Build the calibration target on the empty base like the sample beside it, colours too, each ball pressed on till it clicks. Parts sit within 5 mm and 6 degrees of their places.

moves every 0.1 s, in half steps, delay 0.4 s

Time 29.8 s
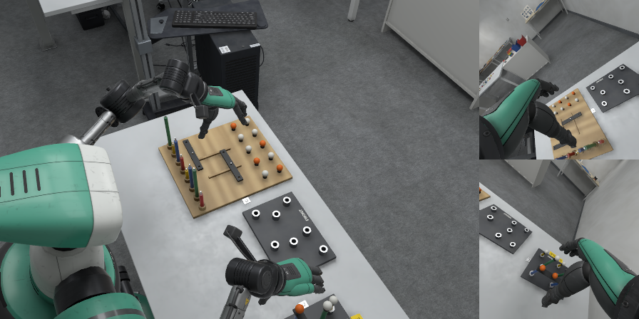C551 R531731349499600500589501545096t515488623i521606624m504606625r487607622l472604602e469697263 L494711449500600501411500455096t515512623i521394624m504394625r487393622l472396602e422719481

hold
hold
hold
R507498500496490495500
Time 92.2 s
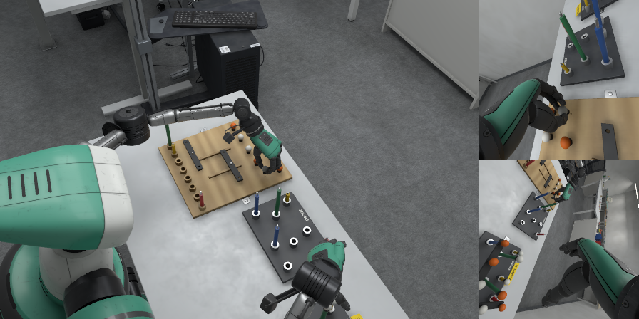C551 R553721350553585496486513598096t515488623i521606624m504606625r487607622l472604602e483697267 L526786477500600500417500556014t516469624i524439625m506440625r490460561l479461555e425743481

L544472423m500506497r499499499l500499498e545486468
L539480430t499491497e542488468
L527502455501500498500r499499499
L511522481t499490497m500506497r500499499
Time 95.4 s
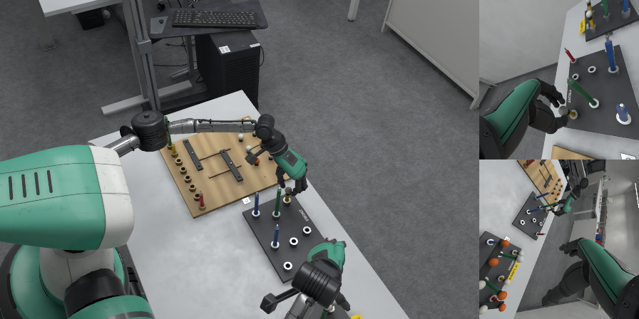C551 R553721350553585496486513598096t515488623i521606624m504606625r487607622l472604602e483698267 L541779450500600501417500556021t515471624i524435626m506435626r490460563l479461557e440739471

Lt501483494i498506497m500506496r500500498l500500498
Lt503475491i498508496m500510495r500500497
Lt502481493i499508497m500508496l501500497
Li499509497m499510496r500500497
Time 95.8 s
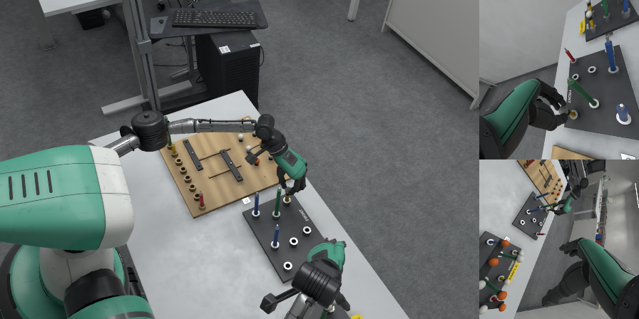C551 R553721350553585496486513598096t515488623i521606624m504606625r487607622l472604602e483698267 L541779450500600501417500556012t515468625i524442626m506441626r490460566l479461559e440739471

Lr500500497l501499498
Lt502482494m499511495r500500497l500500498
L498502499r500500497l500500498
L497510500t502481493i498510496r500500497l500500498
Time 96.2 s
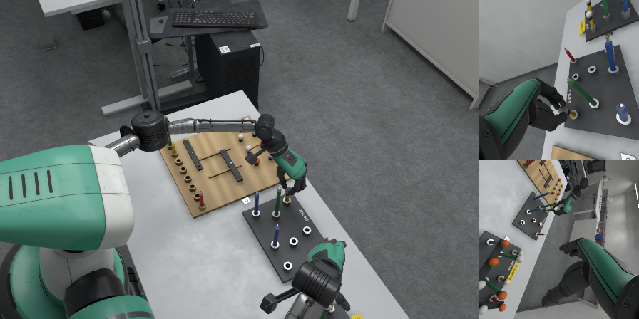C551 R553721350553585496486513598096t515488623i521606624m504606625r487607622l472604602e483698267 L541779450500600501417500556010t515465624i524441625m506441625r490460564l479461558e440739471

L496516502l500499498
L496522502t503478491i497511495m500512494r500499498l500499498
L496528502t503476491i497512496m500513494
L497534505r500499499l500499499
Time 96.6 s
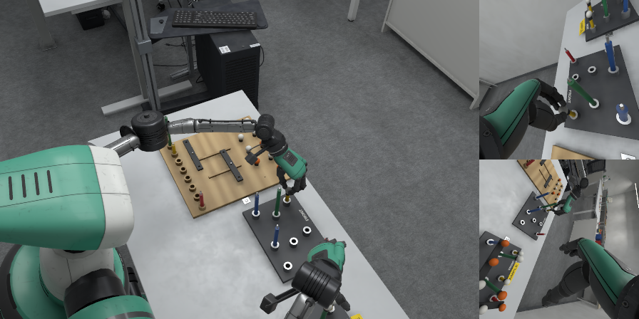C551 R553721350553585496486513598096t515488623i521606624m504606625r487607622l472604602e483698267 L541779450500600501417500556009t515465624i524442625m506441626r490460561l479460555e440739471

L497536505t503476490m500512494r499499499l500499499
hold
hold
L500516503t501488496i499506498m500507498
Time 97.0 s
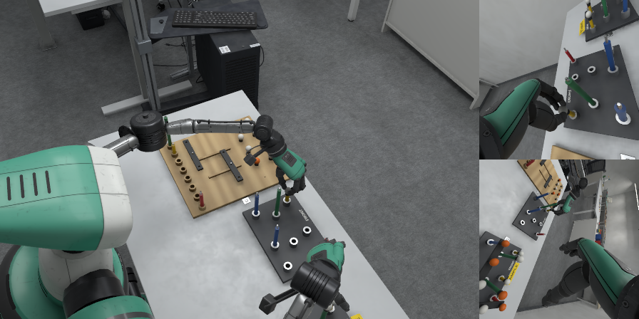C551 R553721349553585496486513598096t515488623i521606624m504606625r487607622l472604602e483698267 L541779450501600501417501556009t515465624i524442625m506441625r490460558l479460552e439740472

L502502501t500501500i500501500m500501500r501500500
L503498500i500499500m500499500
Lt500502500i500498500m500498500
L500500500t500501500i500497500m500497500
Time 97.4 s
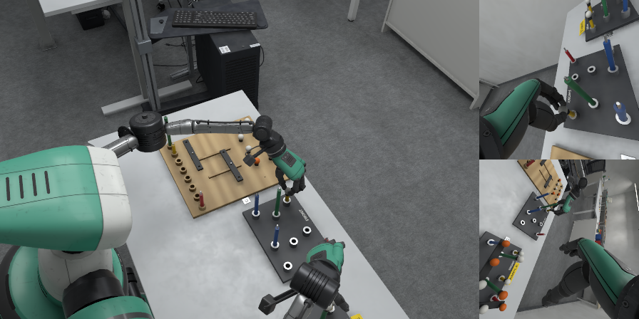C551 R553721349553585496486513598096t515488623i521606624m504606625r487607622l472604602e483698267 L541780450502600500417501556009t515465624i524442625m506441625r490459557l478459551e439740472

L500496500t500502500i500497500m500497500
L500476500t500509500i500490500m500491500r499500503l500501503
L496450502i499491500r499501504
L479432512l501503504e485468518
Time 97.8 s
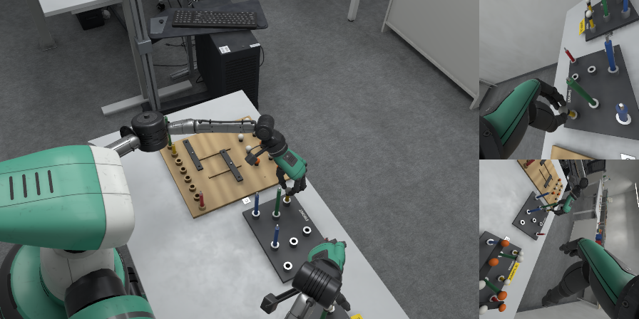C551 R554721350553585496486513598096t515488623i521606624m504606625r487607622l472604602e483698267 L541779450500600501417500556013t515467624i525440626m506440625r491459557l478458551e440740472

L456432528r500501505l501501504e464470534
L429450545r500500504l500501504e437484548
L409470556e418498555
L400484562r500500502l500500502e406502554
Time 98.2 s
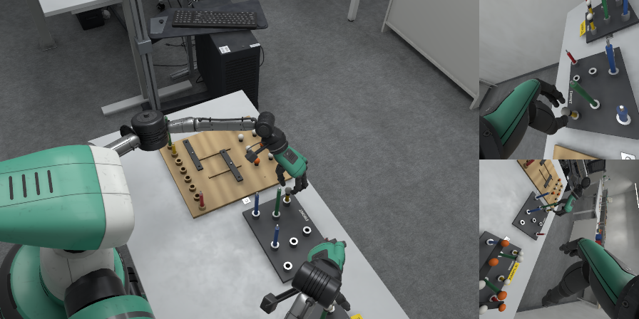C551 R554721350553585496486513598096t515488623i521606624m504606625r487607622l472604602e483698267 L541775450500600501417500556028t515474624i524432626m506432625r490459559l478459553e440738472

L399486564r500500502e405502545
L400486562l501500501e403500537
L399486561e403496530
L398486562e403494523
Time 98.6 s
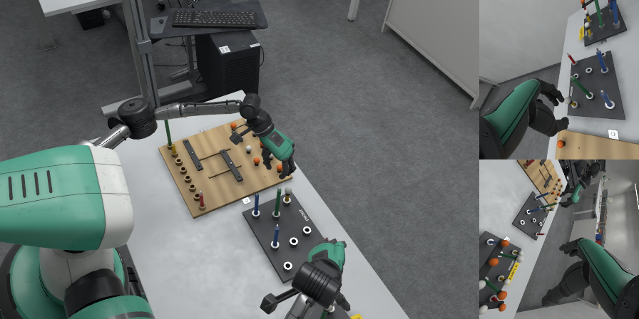C551 R553721350553585496486513598096t515488623i521606624m504606625r487607622l472604602e483698267 L528764458501600501417500556032t515477624i524430626m506430625r490460564l478461558e429734480

L399484564e404492515
L399484564e408488509
L399486564
L399486564499500502500
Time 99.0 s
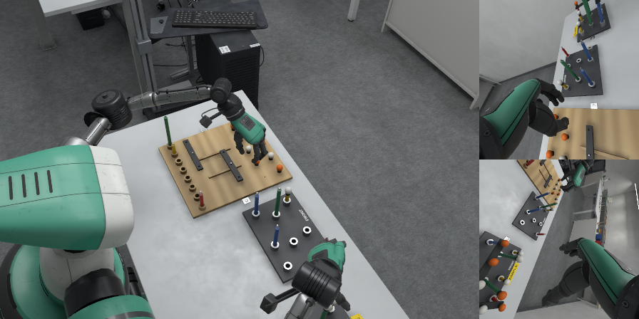C551 R553721350553585496486513598096t515488623i521606624m504606625r487607622l472604602e483698267 L508761470501600501417500556032t515477624i524430626m506430625r490460566l479461559e409734488

L400484562
L400484562
L400484562
L399486564
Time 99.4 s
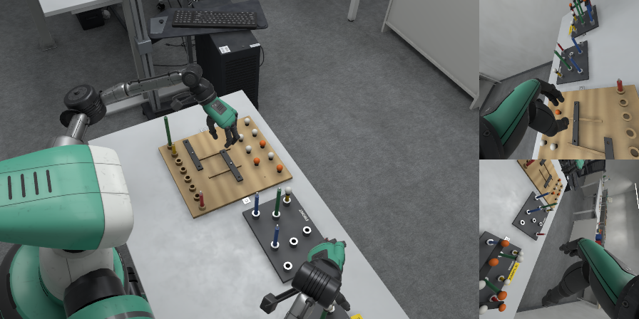C551 R553721350553585496486513598096t515488623i521606624m504606625r487607622l472604602e483697267 L488758483501600501417500556032t515477624i524429626m506430625r490460566l479461559e389732491

L400484562
L403484561
L408490558
L438510540
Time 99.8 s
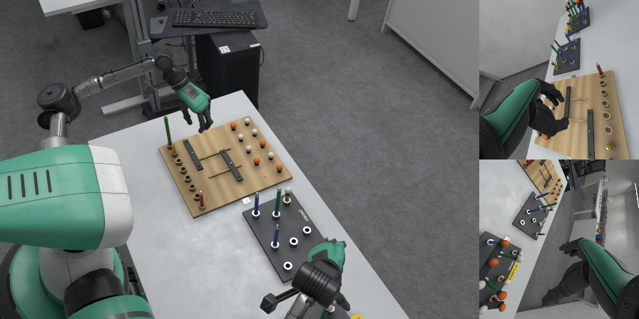C551 R553721350553585496486513598096t515488623i521606624m504606625r487607622l472604602e483697267 L470756494500600501417500556032t515477624i524429626m506430625r490460566l479461559e372729488

L469530520
L492528504
hold
hold
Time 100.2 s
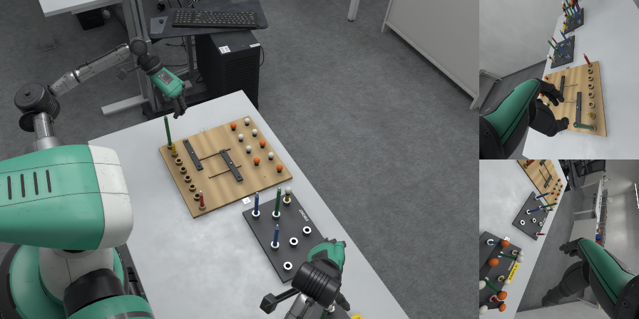C551 R553721350553585496486513598096t515488623i521606624m504606625r487607622l472604602e483697267 L448752507501600500417500556032t515477624i524429626m506430625r490460566l479461559e360725484

hold
L500518500t500496501i500506500m500505500
L501538498e496508499
L501548498t500496500i500506500m500505500
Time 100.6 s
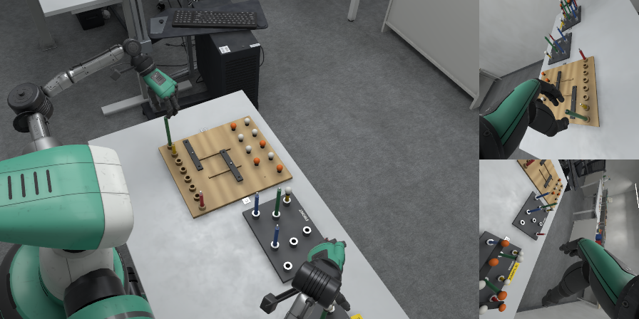C551 R553721350553585496486513598096t515488623i521606624m504606625r487607622l472604602e483697267 L444757510500600500417500557032t515477624i524429626m506430625r490460566l479461559e357724482

L500540500t500494500i500506500m500505500
L497526500i500506500m500505500
Lt500496500i500506500m500505500
Lt500495500i500506500m500505500
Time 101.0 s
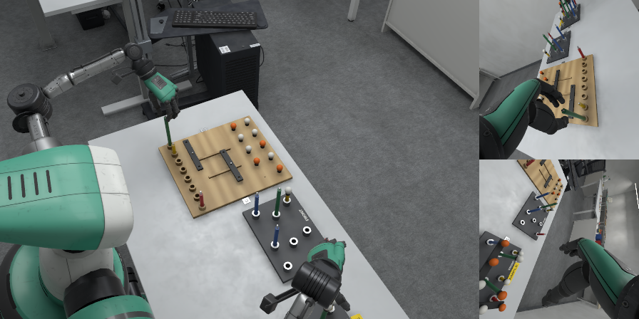C551 R553721350553585496486513598096t515488623i521606624m504606625r487607622l472604602e483697267 L444762509500600500418500557025t515474625i524435626m506434625r490460566l479461559e357724482

Lt500495500i500506500m500505500
Lt500495500i500507500m500505500
Lt500495500m500505500
Lt500497499i500503499m500501499
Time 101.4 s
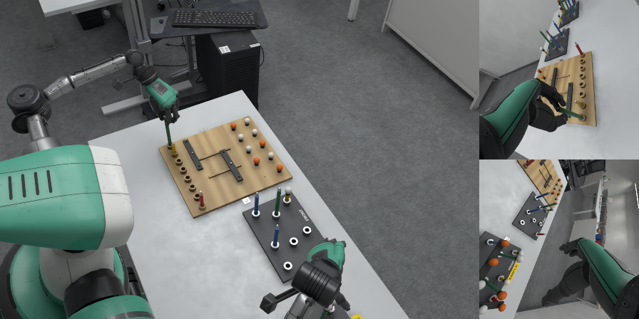C551 R553721350553585496486513598096t515488623i521606624m504606625r487607622l472604602e483698267 L444766509500600500418500557013t515469625i524441626m506440625r490460566l479461559e356725482

Lt501493497i499503498m500502498r500500499l500500499
Lt501488496i498504498m500504497r500500497l500500497
Lt501488496i498505498m500506497l501500497
Lr500500497
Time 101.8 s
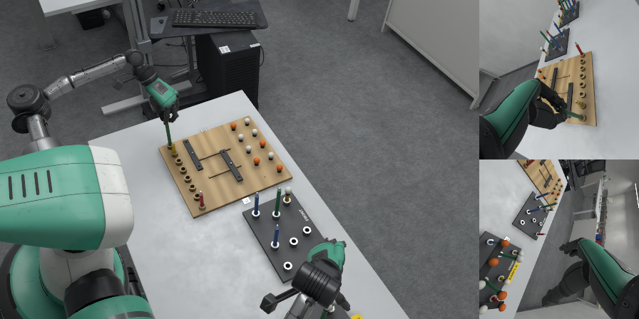C551 R553721350553585496486513598096t515488623i521606624m504606625r487607622l472604602e483698267 L444766509500600500418500557005t515465625i524447627m506444626r490460566l479461559e356725482

L500498500i499506497r500500497l501499498
L500494500l500500498
L500486500i499506498r500500497l500500498
L500468500r500500497l500500498
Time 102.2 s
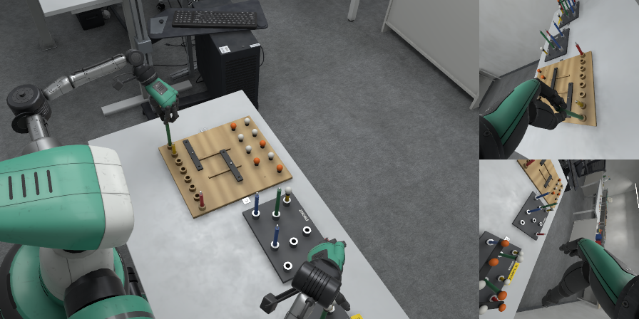C551 R553721350553585496486513598096t515488623i521606624m504606625r487607622l472604602e483698267 L444766509500600500418500557003t515463624i524447626m506444625r490460563l479461557e356725482

L500448500
L501422498i498505498r500499497l500499498
L505406496
L521402481500502500500
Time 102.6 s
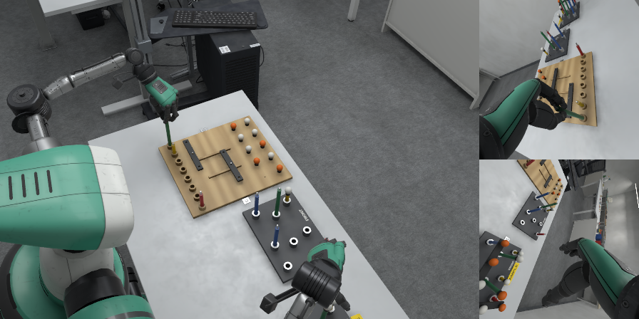C551 R553721350553585496486513598096t515488623i521606624m504606625r487607622l472604602e483698267 L444764510500600500417500556003t515463624i524448625m506444625r490460560l479461554e356725482

L539412462500504500500r500499499l500499499
L561440440499506502500
L576468426499508502500
L585484418500510500500m499507497r499498499l500499499
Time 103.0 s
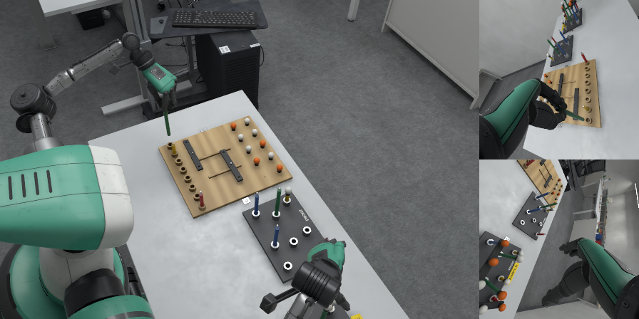C551 R553721350553585496486513598096t515488623i521606624m504606625r487607622l472604602e483698267 L444751509500600500417500556003t515463624i524448625m506444625r490460557l479460552e359725483

L585486418500510500500
L585484418498508499500e573502515
L585486418498508499500
L583486417501508498500
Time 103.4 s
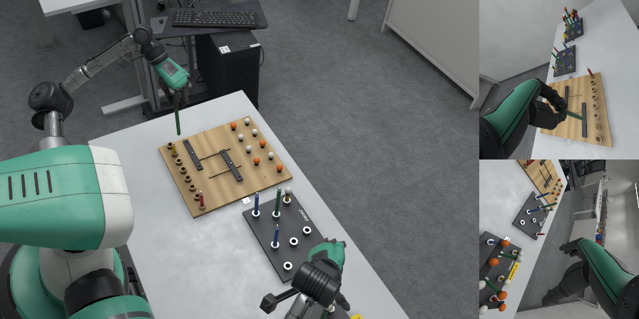C551 R553721350553585496486513598096t515488623i521606624m504606625r487607622l472604602e483698267 L457738497499600500420499560003t515463624i524448625m506444625r490459557l478459551e370726487

L582486418501508498500
L582484418498508499500
L584484419498508499500
L584486419500508500500
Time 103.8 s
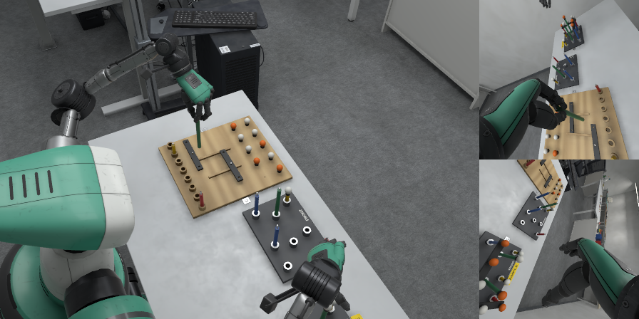C551 R553721350553585496486513598096t515488623i521606624m504606625r487607622l472604602e483698267 L475735480499600500424499565002t515463624i524448625m506444625r490457556l478458551e385727490

L584486419501508498500e590486476
L582486418500508497500e587480470
L582484418500508497500
L584488419500508500500
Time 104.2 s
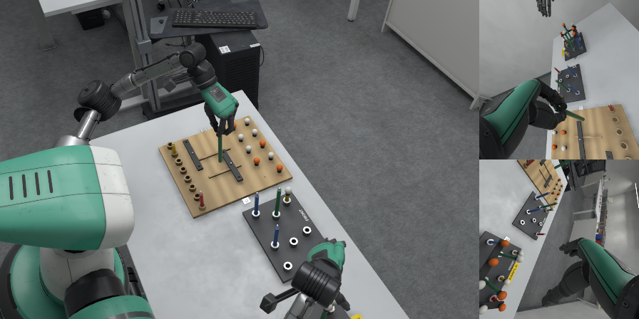C551 R553721350553585496486513598096t515488623i521606624m504606625r487607622l472604602e483698267 L489732466499600500427499569002t515463624i524448625m506444625r490457556l478458551e403727490

L585486420500508500500
L584486419501508498500
L582484418500508497500
L582486418500508497500e573470424
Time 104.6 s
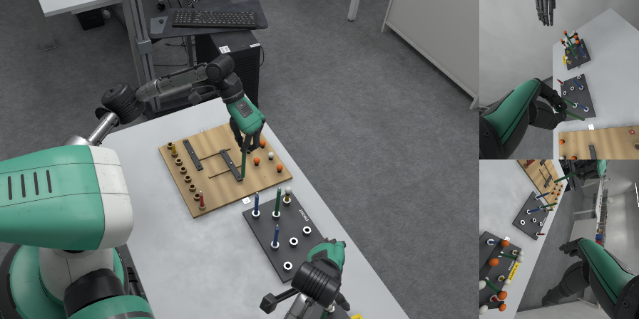C551 R553721350553585496486514598096t515488623i521606624m504606625r487607622l472604602e483698267 L508729448499600500432499573002t515463624i524448625m506444625r490457556l478458551e422724484

L582490421500510497500e570466415
L580510424501510498500
L573538431501508498500
L552572451
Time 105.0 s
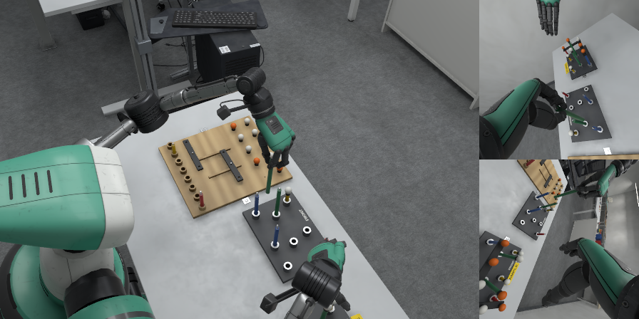C551 R554721350553585496486513598096t515488623i521606624m504606625r487607622l472604602e483698267 L524727433499600500436499577002t515463624i524448625m506444625r490457556l478458551e441719471

L528598473
L510612492
L502610501e490558528
L499590502e489544522
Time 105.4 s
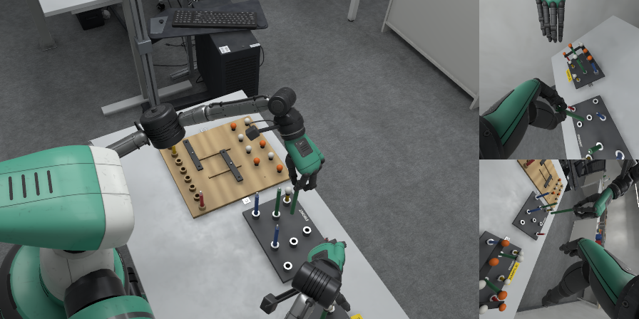C551 R554721349553585496486513598096t515488623i521606624m504606625r487607622l472604602e483698267 L541730416499600501442499581002t515463624i524448625m506444625r490457556l478458551e454715453

L500562500e492530514
L498532499
hold
hold
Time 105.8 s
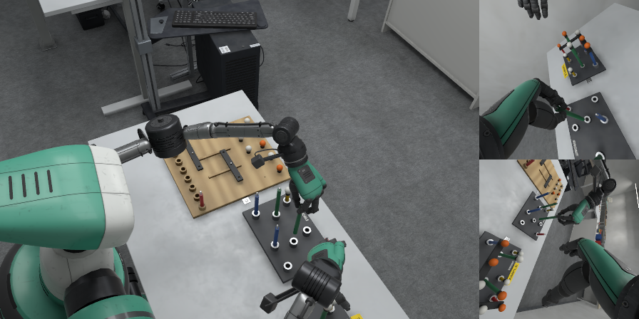C551 R553721350553585496486513598096t515488623i521606624m504606625r487607622l472604602e483698267 L544750414500600501441499581002t515463624i524448625m506444625r490457556l478458551e455726454

L500498500
hold
L500500500
hold
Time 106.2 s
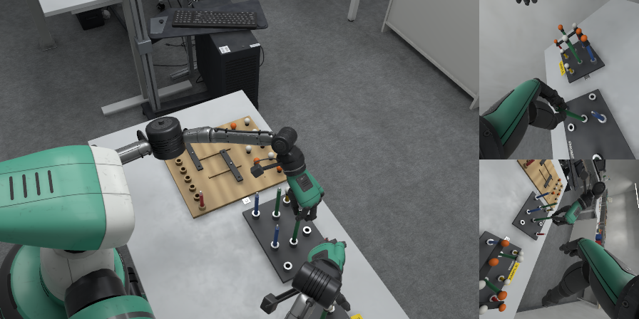C551 R554721350553585496486513598096t515488623i521606624m504606625r487607622l472604602e483698267 L544758414500600501441499581002t515463624i524448625m506444625r490457556l478458551e454730456

hold
hold
hold
L499500502m500505498l501501502
